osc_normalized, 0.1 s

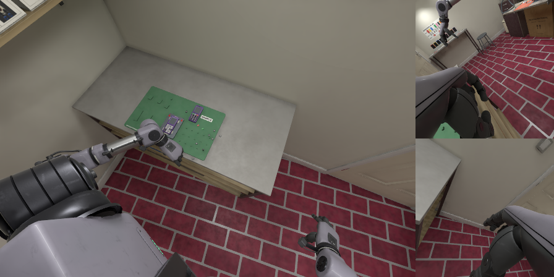R 428 -319 131, 0 0 -100, 100 0 0, 96, tips 15 -12 123, 26 105 124, 5 106 125, -16 106 122, -40 102 103. L 236 310 76, -5 -6 -100, -15 99 -5, 8, tips 15 -30 109, 22 -62 110, 5 -43 74, -11 -40 66, -27 -38 59. Base. Head 45 68. Camera 201 40 889, 27 27 -92, 70 -71 0

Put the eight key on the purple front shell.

[0.000, 0.000, 0.000, 0.000, 0.000, 0.000, -1.00, 0.000, 0.000, 0.000, 0.000, 0.000, 0.000, 0.000, 0.000, 0.000, 0.000, 0.000, 0.000, 0.000, 0.000, 0.000, 0.062, -0.009, -0.006, 0.000, 0.000, 0.111, 0.90, 0.000, -0.019, 0.000, 0.003, 0.015, 0.001, 0.000, 0.000, 0.000, 0.000, 0.000, 0.000, 0.000, 0.000, 0.000, 0.000, 0.000, 0.000, 0.000, 0.000]
